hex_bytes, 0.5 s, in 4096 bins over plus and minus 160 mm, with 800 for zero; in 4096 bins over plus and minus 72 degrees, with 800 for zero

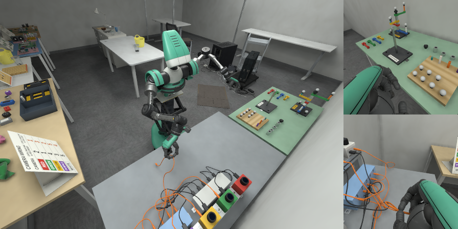R 22 733 433, 23 87 -44, -88 -1 -47, 0, tips 18 37 107, 19 51 108, 6 45 63, -10 43 56, -22 41 51. L 633 758 1192, 11 88 -47, -98 1 -21, 14, tips 17 -27 107, 17 -68 108, 6 -43 74, -10 -40 66, -21 -39 59. Base. Camera 1748, 2 68 74, 100 -2 0

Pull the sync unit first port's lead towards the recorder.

70B5829A77EC801825FFF800800800800800800800800800800800800800800800800800800800800800DC0800800800800800800800800800800800800800800800800800800
